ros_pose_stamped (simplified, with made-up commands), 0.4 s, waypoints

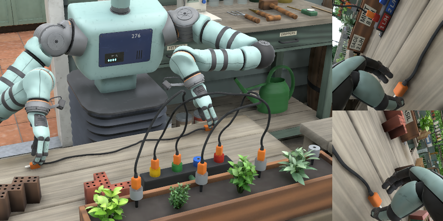R 485 -371 33, 2 -34 -94, 100 5 0, 38, tips 13 13 105, 20 64 105, 5 63 105. L 462 154 32, -1 29 -96, -100 -4 0, 38, tips 13 -13 105, 20 -64 106, 5 -64 105. Camera 1627 -474 684, -84 35 -42, 38 92 1
right_pose: {position: {x: 0.4852, y: -0.3709, z: 0.0327}, orientation: {x: 0.677, y: 0.715, z: -0.118, w: 0.125}}
right_gripper: {position: 0.0384}
right_thumb: {thumb_x: 0.0128, thumb_y: 0.0126, thumb_z: 0.1048}
right_index: {index_x: 0.0204, index_y: 0.0636, index_z: 0.1054}
right_middle: {middle_x: 0.0052, middle_y: 0.0635, middle_z: 0.1053}
left_pose: {position: {x: 0.4621, y: 0.1538, z: 0.0322}, orientation: {x: -0.714, y: 0.684, z: 0.108, w: 0.103}}
left_gripper: {position: 0.0383}
left_thumb: {thumb_x: 0.0132, thumb_y: -0.0132, thumb_z: 0.1047}
left_index: {index_x: 0.0200, index_y: -0.0645, index_z: 0.1055}
left_middle: {middle_x: 0.0052, middle_y: -0.0639, middle_z: 0.1051}

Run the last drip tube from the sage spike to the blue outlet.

right_pose: {position: {x: 0.4852, y: -0.3711, z: 0.0151}, orientation: {x: 0.677, y: 0.715, z: -0.118, w: 0.125}}
right_gripper: {position: 0.0240}
right_thumb: {thumb_x: 0.0129, thumb_y: 0.0198, thumb_z: 0.1048}
right_index: {index_x: 0.0203, index_y: 0.0555, index_z: 0.1054}
right_middle: {middle_x: 0.0052, middle_y: 0.0554, middle_z: 0.1053}
left_pose: {position: {x: 0.4614, y: 0.1536, z: 0.0151}, orientation: {x: -0.714, y: 0.684, z: 0.108, w: 0.102}}
left_gripper: {position: 0.0241}
left_thumb: {thumb_x: 0.0128, thumb_y: -0.0200, thumb_z: 0.1047}
left_index: {index_x: 0.0200, index_y: -0.0553, index_z: 0.1055}
left_middle: {middle_x: 0.0052, middle_y: -0.0558, middle_z: 0.1052}
